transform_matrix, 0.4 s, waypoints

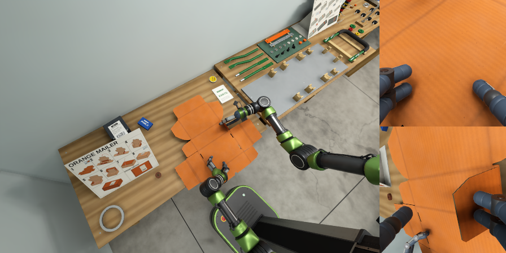R 630 -175 940, 33 61 -72, -15 -72 -68, 69, tips 0 -43 145, 12 43 147, -12 43 147. L 502 1 845, 54 -60 -59, -83 -51 -24, 69, tips 0 43 146, 12 -43 147, -12 -43 147. Base. Camera 480 323 1885, 27 -31 -91, -69 -73 5
right matrix: 0.933 -0.147 0.330 0.630 -0.330 -0.718 0.613 -0.175 0.147 -0.681 -0.718 0.940; gripper: 0.069; thumb: 0.000 -0.043 0.145; index: 0.012 0.043 0.147; middle: -0.012 0.043 0.147
left matrix: 0.163 -0.826 0.539 0.502 -0.618 -0.511 -0.597 0.001 0.769 -0.236 -0.594 0.845; gripper: 0.069; thumb: 0.000 0.043 0.146; index: 0.012 -0.043 0.147; middle: -0.012 -0.043 0.147
base: 0.000 0.000 0.000

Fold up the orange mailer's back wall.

right matrix: 0.904 0.118 0.411 0.635 -0.248 -0.637 0.730 -0.200 0.348 -0.762 -0.547 0.880; thumb: 0.000 -0.044 0.145
left matrix: 0.163 -0.825 0.542 0.500 -0.634 -0.508 -0.583 0.001 0.756 -0.249 -0.605 0.836; gripper: 0.081; thumb: 0.000 0.055 0.146; index: 0.012 -0.044 0.147; middle: -0.012 -0.042 0.147
